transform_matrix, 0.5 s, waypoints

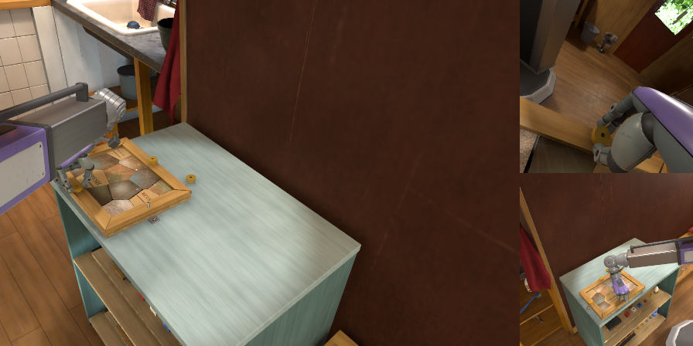R 325 541 50, 1 0 -100, -100 -2 -1, 20, tips 14 28 122, 24 63 123, 6 63 123, -9 31 75, -17 31 66. Base. Camera 274 -362 719, 46 67 -58, 86 -50 10
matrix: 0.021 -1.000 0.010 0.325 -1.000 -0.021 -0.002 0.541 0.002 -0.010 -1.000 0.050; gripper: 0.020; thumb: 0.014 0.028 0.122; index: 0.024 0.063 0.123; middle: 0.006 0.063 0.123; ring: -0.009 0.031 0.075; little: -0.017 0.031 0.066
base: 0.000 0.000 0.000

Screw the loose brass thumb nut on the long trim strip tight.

matrix: -0.942 -0.337 0.003 0.326 -0.337 0.942 -0.004 0.542 -0.001 -0.004 -1.000 0.050; gripper: 0.006; thumb: 0.016 0.041 0.118; index: 0.022 0.056 0.121; middle: 0.006 0.057 0.120; ring: -0.008 0.029 0.068; little: -0.016 0.030 0.060
